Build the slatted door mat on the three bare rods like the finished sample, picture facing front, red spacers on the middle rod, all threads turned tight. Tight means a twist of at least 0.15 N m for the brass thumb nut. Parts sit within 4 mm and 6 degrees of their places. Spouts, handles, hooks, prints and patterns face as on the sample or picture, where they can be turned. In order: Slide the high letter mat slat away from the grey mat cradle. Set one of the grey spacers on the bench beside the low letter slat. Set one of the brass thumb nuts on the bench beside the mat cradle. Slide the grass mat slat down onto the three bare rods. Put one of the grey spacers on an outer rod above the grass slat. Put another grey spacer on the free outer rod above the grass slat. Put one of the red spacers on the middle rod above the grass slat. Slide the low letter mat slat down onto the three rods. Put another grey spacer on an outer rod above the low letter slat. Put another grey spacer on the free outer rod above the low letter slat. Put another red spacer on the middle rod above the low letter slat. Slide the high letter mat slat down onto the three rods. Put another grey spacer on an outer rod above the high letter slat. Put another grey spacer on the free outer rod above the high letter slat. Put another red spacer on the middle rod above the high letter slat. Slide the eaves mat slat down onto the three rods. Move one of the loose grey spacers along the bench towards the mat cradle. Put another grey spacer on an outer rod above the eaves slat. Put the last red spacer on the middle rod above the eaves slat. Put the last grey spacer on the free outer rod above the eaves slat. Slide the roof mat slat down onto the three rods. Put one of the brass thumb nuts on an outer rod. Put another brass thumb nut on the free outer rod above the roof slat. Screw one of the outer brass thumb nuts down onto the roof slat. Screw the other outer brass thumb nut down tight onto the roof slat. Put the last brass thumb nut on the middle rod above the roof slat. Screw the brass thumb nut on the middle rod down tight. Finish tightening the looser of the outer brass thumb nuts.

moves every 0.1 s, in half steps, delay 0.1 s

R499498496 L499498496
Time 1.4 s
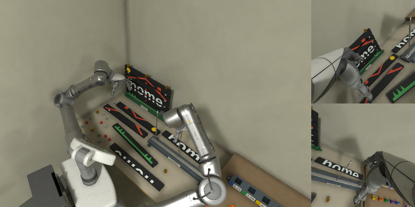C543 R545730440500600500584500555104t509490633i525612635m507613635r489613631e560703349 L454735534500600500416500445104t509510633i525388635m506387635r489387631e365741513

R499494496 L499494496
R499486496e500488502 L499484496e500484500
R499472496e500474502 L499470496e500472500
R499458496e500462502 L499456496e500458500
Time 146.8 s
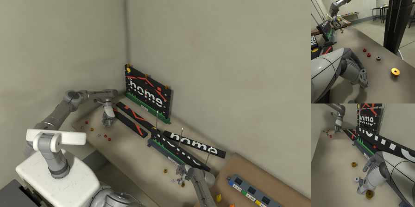C543 R543809421450587497495500600015t516529622i518573623m507547580r489543572e561734316 L421811527469591474433498574005t517465622i519435624m507452570r489455563e379723499

R477532497 L545436480508464508500t500497499m500500502r500501502
R483528498 L552432478510458508500t500497499m500500502
R487520499 L550436478510458508500
L533458484505472505500t500496499e480476501
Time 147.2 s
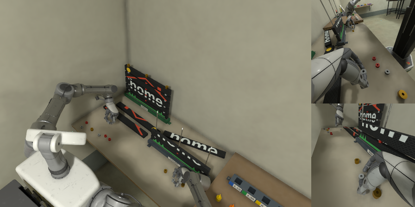C543 R539815421450587498495500600015t516529622i518573623m507547580r489543572e560738317 L431798524470591472417489555005t517465622i519435624m507452573r489455564e371709500

R496502499 Lt500496499i500504498e479522499
Lt500495499i500505498m500500499r500499499e475552498
Lt500497499i500503499e479560497
Lt500497499r501500500e480562494
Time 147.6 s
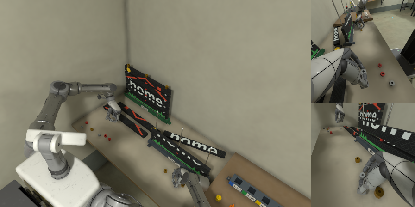C543 R539816421450587498495500600015t516529622i518573623m507547580r489543572e560738317 L434795522471591471413487547005t517465622i518435624m507453573r489455564e365716500

Lt500497499m500500501r500501501e486564493
Lt500497499e492566492
L500498498e500566490
Le501570485
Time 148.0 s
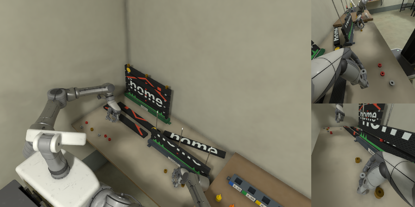C543 R539816421451587498496500600015t516529622i518573623m507547580r489543572e560738317 L434794522471591470413488547005t517465622i518434624m507453573r489456565e362729498

Le507566486
Rt500504500i500497500 L511486493502490502500t500496499i501504498e504544491
R498500498t501505500i501495500 L533458484508474506500t500496499e495510497
Rt501505500 L552436478510460508500t500497499e488482503
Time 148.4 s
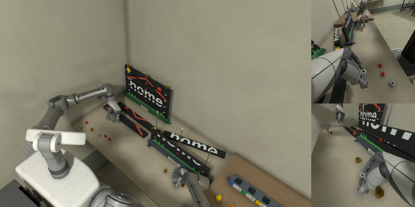C543 R539816421451587498496500600013t516531622i518572624m507547580r489543572e560738317 L436793522472591470411486542005t517465622i519435624m507453573r489456565e360737496

Rt501505500i501495500 L558428474510456506500t500496499
R498500498t501505500i500495500 L561426472511454502500t500496499m500500499
Rt501505500i500495500 L562424474512454499500t500495499r500499499
Rt500501499i500499499r500500499 L561424472510454500500t500495498i501505498m500500498
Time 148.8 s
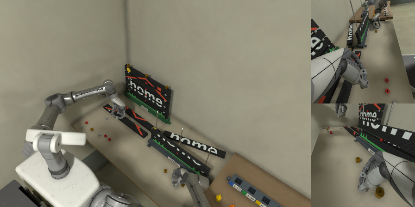C543 R538816421450587498495500600005t517536622i519567624m507547580r489543572e560738317 L448778517478593469403480511005t517465622i519435624m507453573r489456565e358731497

R498502498t500504498i500496498m500500497r500500497 L561424472510454498500t500495498r500499498
Rt500504498i501496498 L565426471509454496500t500495498m500499498
Rt500504499m500500496r500500497 L571428469507454494500t500495499
Rt500504499i501496499m500500497r500500497 L574432467502456491500t500495499r500500499
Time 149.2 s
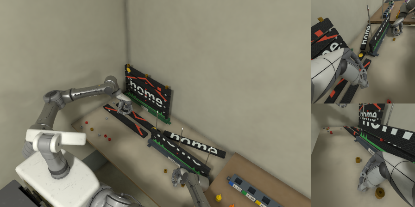C543 R538817421451587498495500600004t517536622i519566623m507547578r489543569e560739317 L462763511489595471404482477005t517465622i519435624m507452571r489454563e361725498

Rt500504499m500500497r500500497 L578438466499456488500
Rt500504499m500500497r500500497 L580440465498456484500
Rt500504499m500500497r500501497 L582440463498456484500
L582440463498458484500
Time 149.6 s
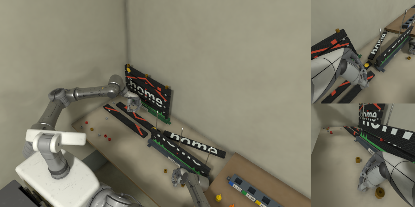C543 R538817421451587498495500600004t517536622i519566623m507547574r489543565e560739317 L480750504507595470415489448005t517465622i519435624m507452570r489455562e371723499

Rt500504499m500500497r500501498 L582440463498456484500
L578444464498458484500
Rt500504499m500501498r500501499 L574446467501460485500
L563454471499468488500
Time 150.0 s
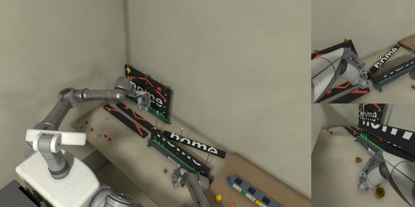C543 R538817421450587498495500600004t517536622i519566623m507547570r489544563e560739317 L498738497525593474434497425005t517465622i519435624m507452570r489455562e386722499

L544466478500476490500
L524482486501486494500
L507492496
Lt500497499i500503499
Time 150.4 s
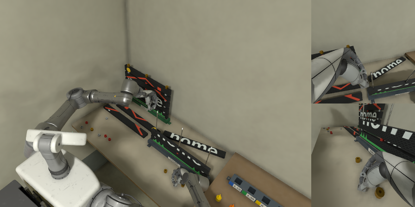C543 R538817421450587498495500600005t517536622i519566623m507548570r489545562e560739317 L507732494534591478446500416005t517465622i519435624m507452570r489455562e394720497

Lt500497499m500501501r500500502
L496498499t500497499m500501502
Lt499497499r500501502
Lt500497499m500500502
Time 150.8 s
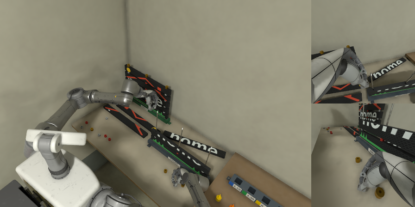C543 R538817421450587498495500600005t517536622i519566623m507548570r489545562e560739317 L507732494534591478446500416005t517465622i519434624m507453573r489455564e394720497

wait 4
L497500503
Le498498500
hold
hold
